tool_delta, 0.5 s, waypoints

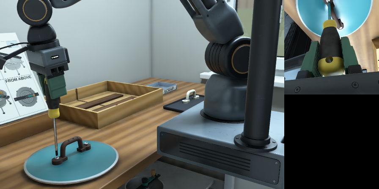R -211 162 677, 10 99 11, -65 -2 76, 32. Base. Camera 368, 0 25 97, 100 1 0

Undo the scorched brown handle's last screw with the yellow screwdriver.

R501495500521499621490 B500500500
